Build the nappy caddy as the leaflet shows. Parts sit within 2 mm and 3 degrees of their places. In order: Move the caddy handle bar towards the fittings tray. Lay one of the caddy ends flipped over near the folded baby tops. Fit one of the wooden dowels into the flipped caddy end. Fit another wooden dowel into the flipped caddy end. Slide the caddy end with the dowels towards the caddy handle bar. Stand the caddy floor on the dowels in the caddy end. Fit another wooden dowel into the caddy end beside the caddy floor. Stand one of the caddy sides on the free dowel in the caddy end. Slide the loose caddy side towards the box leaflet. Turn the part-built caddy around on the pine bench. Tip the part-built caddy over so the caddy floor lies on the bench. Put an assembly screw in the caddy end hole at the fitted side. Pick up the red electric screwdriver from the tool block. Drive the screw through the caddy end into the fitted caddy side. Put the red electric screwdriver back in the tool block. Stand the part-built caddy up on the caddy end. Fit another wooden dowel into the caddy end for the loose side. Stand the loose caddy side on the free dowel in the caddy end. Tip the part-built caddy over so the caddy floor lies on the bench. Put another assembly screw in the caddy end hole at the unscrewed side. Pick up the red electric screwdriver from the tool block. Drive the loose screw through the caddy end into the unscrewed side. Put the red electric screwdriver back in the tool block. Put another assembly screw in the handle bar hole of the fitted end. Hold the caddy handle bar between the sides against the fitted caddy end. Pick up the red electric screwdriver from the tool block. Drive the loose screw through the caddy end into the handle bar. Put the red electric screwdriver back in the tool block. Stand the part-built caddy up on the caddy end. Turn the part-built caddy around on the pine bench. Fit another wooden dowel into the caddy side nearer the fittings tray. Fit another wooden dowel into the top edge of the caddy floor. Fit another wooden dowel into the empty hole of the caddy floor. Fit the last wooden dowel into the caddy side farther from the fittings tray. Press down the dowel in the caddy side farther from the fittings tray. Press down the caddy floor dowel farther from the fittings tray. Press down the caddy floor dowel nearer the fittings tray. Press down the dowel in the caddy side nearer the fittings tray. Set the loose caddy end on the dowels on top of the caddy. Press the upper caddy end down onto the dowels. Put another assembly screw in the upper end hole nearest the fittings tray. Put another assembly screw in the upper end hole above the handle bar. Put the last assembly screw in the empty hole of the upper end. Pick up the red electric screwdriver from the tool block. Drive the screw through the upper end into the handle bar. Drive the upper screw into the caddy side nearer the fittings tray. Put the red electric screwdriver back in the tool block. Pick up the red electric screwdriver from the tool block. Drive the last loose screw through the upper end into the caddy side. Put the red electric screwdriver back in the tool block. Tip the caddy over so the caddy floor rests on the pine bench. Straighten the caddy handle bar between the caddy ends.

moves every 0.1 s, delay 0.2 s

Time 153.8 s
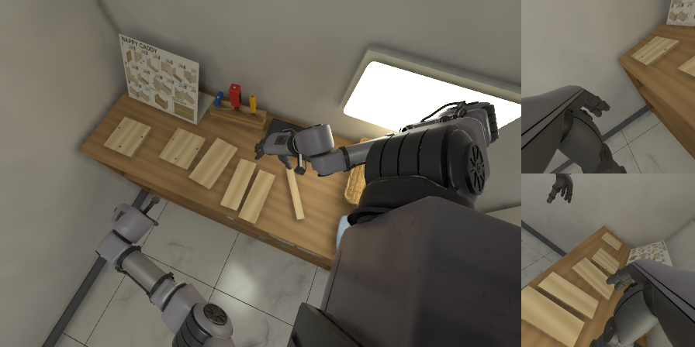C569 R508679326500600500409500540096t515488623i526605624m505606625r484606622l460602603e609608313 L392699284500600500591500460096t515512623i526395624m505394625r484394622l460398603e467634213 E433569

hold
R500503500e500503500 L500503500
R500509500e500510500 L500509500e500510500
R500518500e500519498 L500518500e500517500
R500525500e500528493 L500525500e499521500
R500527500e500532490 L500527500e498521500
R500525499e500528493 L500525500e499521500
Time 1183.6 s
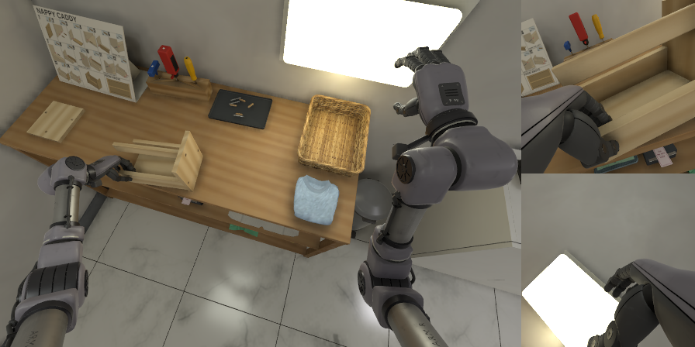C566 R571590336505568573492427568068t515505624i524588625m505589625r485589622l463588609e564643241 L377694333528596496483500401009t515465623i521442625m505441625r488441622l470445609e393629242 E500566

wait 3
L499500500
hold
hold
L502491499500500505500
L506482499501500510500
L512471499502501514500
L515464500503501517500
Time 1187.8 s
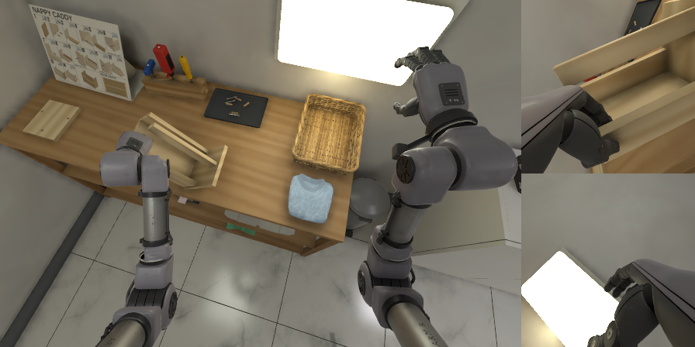C566 R571590336505568573492427568068t515505624i524588625m505589625r485589622l463588609e565643241 L402655332444582513476500403009t515466624i521442625m505442625r488442621l470446609e433649232 E500566

L488500504 B496487500
L487500504 B496487500
L487500505 B496486500
L486500505 B496485500
L485500505 B495484501
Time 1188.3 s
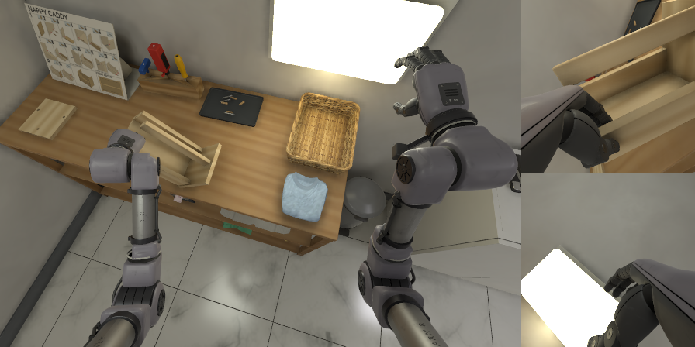C566 R571590336505568573492427568068t515505624i524588625m505589625r485589622l463588609e565643241 L396655334444582513476500403009t515466624i521442625m505442625r488442621l470446609e426647234 E500566

L486500505 B495484501
L484500505 B495484500
L484500505 B495484500
L483500505 B495483500
L484500506 B495483500
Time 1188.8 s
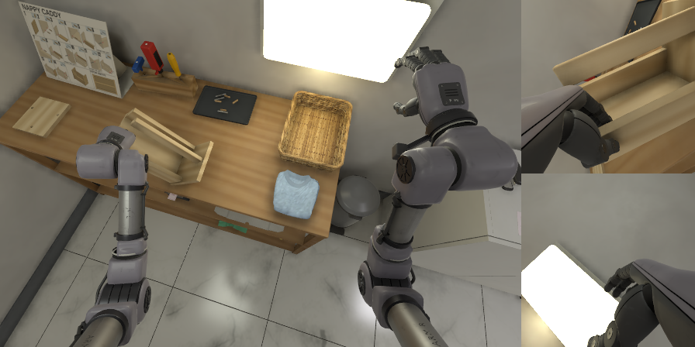C566 R571590336505568573492427568068t515505624i524588625m505589625r485589622l463588609e565643241 L388655337444582513476499403009t515466624i521442625m505442625r488442621l470446609e418645235 E500566

L484500506500500500500 B495483500
L484500506 B495483501
L484500505 B495482501
L483500505 B495482500
L483500505 B495483500
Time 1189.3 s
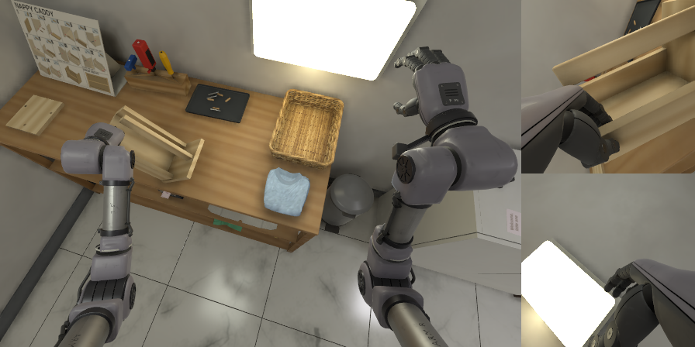C566 R571590336505568573492427568068t515505624i524588625m505589625r485589622l463588609e566643241 L379655340444582513476499403009t515466624i521442625m505442625r488442621l470446609e411642237 E500566

L484500506 B495483500
L484500506 B495483501
L484500505 B495483500
L484500505 B495483500
L485500505 B495484500
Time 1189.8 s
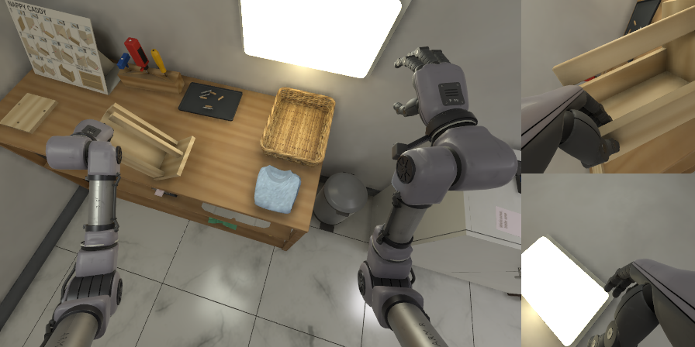C566 R571590336505568573492427568068t515505624i524588625m505589625r485589622l463588609e565643241 L371655343444582513476499403009t515466624i521442625m505442625r488442621l470446609e405638239 E500566

L485500506 B495484501
L486500505 B496485501
L486500505 B496485500
L487500505t509457474m500515492 B496486500
L487500504 B496486500
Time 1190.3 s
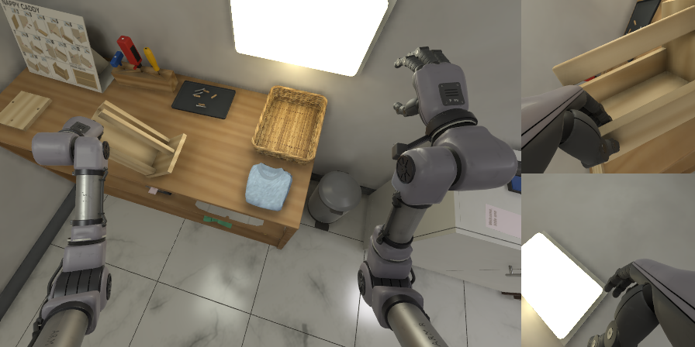C566 R571590336505568573492427568068t515505624i524588625m505589625r485589622l463588609e565643241 L363655345444582513476499403009t515466624i521442625m505442625r488442621l470446609e401635241 E500566

L488500504 B496487500
L489500504 B496488500
L490500504 B497489500
L491500503 B497490500
L491500503 B497491500
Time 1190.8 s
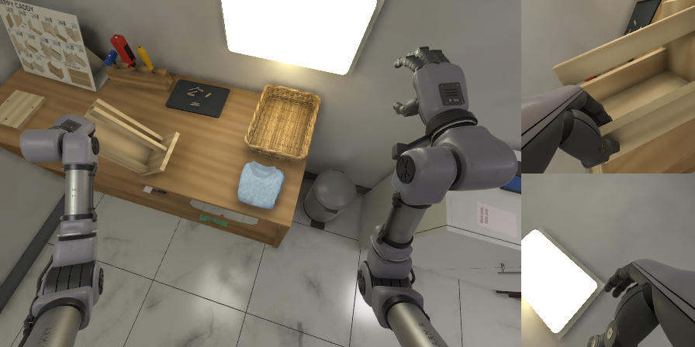C566 R571590336505568573492427568068t515505624i524588625m505589625r485589622l463588609e565643241 L356655348444582513476499403009t516466624i521442625m505442625r488442621l470446609e398632244 E500566

L492500503501500500500 B497491500
L493500503 B498492501
L494500503 B498493501
L495500502500500500500 B498494500
L496500501 B499495500
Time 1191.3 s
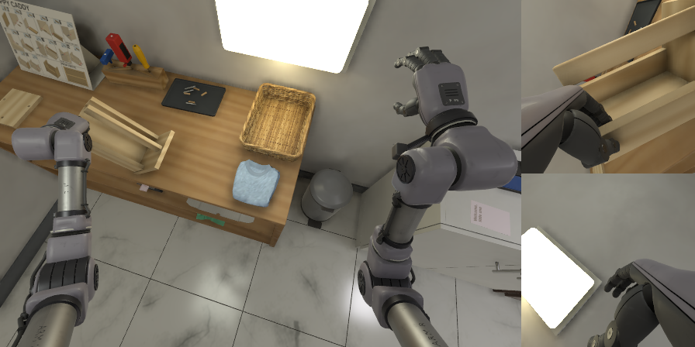C566 R571590336505568573492427568068t515505624i524588625m505589625r485589622l463588609e565643241 L352655349444582514476500403009t516466624i521442625m505442625r488442621l470446609e397630245 E500566

L497500501 B499497500
B499498500
L499500500
hold
hold
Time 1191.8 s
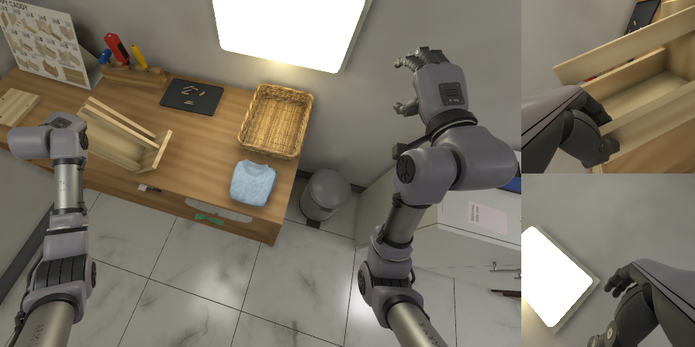C566 R571590336505568573492427568068t515505624i524588625m505589625r485589622l463588609e565643241 L350655350444582514475500403009t516465624i521442625m505442625r488442621l470446609e396629246 E500566

hold
hold
L512496498501501505500
L523494496503501511500
L535492494504501516500
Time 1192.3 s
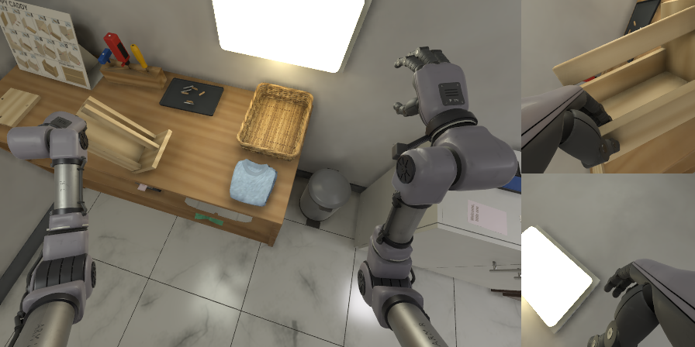C566 R571590336505568574492427568068t515505624i524588625m505589625r485589622l463588609e565643241 L351654349443581514475499403009t516466624i521442625m505442625r488442621l470446609e397630245 E500566

L539494493505502518500
L543496492506502519500
L542498490506502519500
L542501490505502520500
L540504490505502520500
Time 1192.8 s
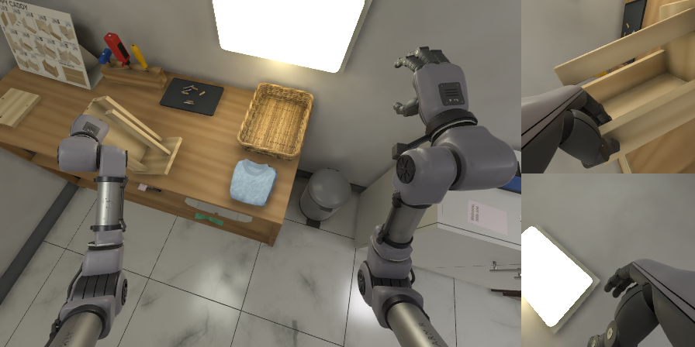C566 R571590336505568573492427568068t515505624i524588625m505589625r485589622l463588609e564643241 L369650345422558523472500404008t516465624i521442625m505442625r488442621l470446609e412643236 E500566

L537506490506501518500t507457475i498527486r500504499
L532507491505501516500
L525506493504502513500
L517504494503502509500
L508501497502501505500
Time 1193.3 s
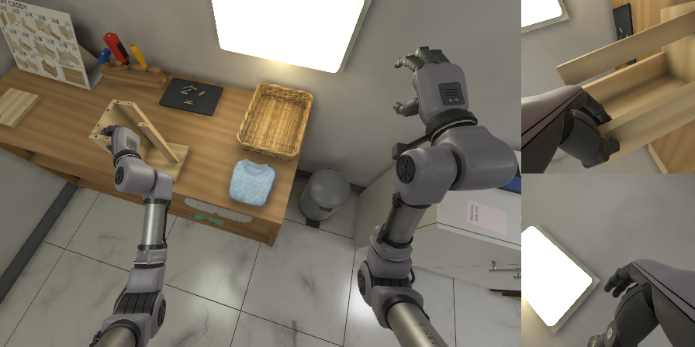C566 R571590336505568573492427568068t515505624i524588625m505589625r485589622l463588609e564643241 L386652340409531529469499405008t516465624i521442625m505442625r488442621l470446609e430650226 E500566

hold
Lm500516491r500506498
hold
hold
L500499500500500500500
hold
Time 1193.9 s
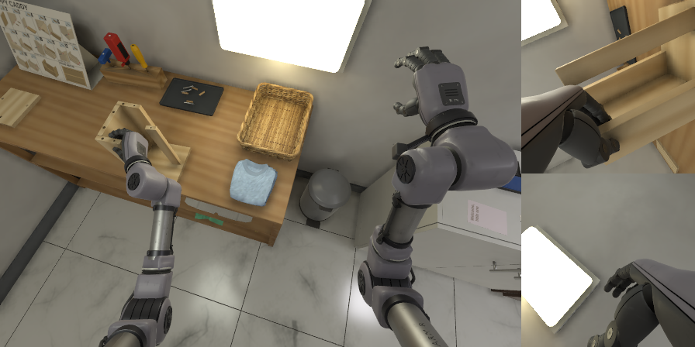C566 R571590336505568573492427568068t515505624i524588625m505589625r485589622l463588609e565643241 L388652340408526530469499405008t516465623i521442625m505442625r488442622l470446609e431651225 E500566

hold
hold
L500499500500500500500
hold
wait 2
Lt507459478i498526487m500515492
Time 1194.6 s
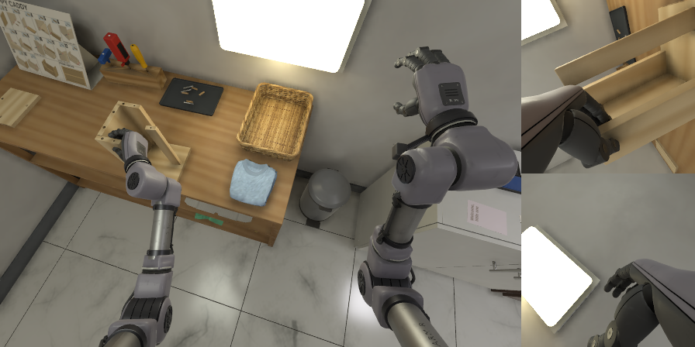C566 R571590336505568573492427568068t515505624i524588625m505589625r485589622l463588609e564643241 L388652340408526529469499405009t516465624i521442625m505442625r488442622l470446609e431651225 E500566

L500500500t503479492i499513495m500508497r500503499
Lt500501500i500500501m500501500r500499500
Li500499500m500499500l500499500
Lr500499500
Lt500500499i500499499m500499499r500499500l500498500
Lt500500499i500499499m500499499r500498500l499498500
Lt500504500i500495500m500495500r500495500l499494500
Lt500508501i501492500m500491500r499492500l498492500
